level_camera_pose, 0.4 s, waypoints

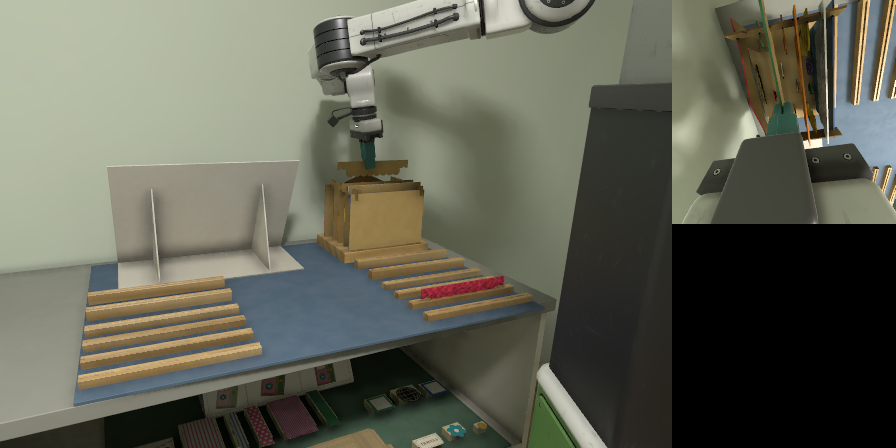R 96 181 1306, 15 99 7, 42 0 -91, 1. Base. Camera 427, 1 26 97, 100 -3 0
R524545577515599507542500409001 B500500500

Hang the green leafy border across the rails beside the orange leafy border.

R524547577515599507542500409000
